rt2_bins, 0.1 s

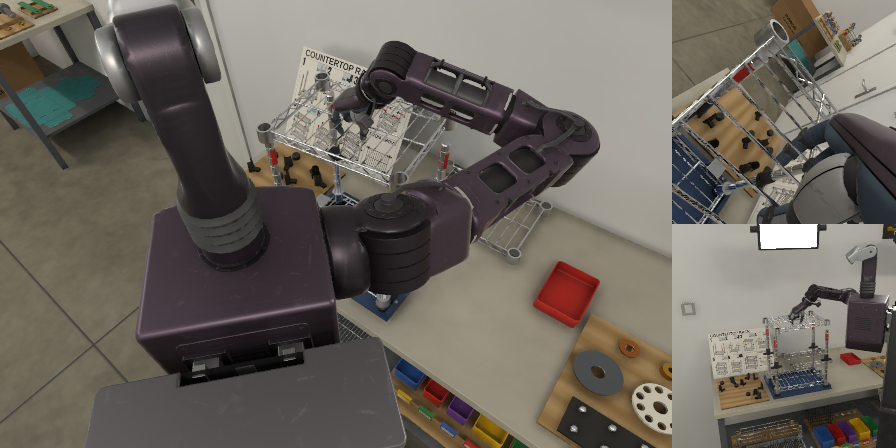R 449 -195 403, 13 -15 -98, 74 67 -1, 17, tips 11 23 106, 18 71 106, 5 34 54, -11 71 103, -17 32 46. Base. Camera -219 -77 934, 64 -6 -76, -17 -98 -6

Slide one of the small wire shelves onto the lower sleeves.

0 128 129 127 130 129 124 247 128 128 128 128 128 128 128 128 128 128 128 128 128 128 128 128 128 128
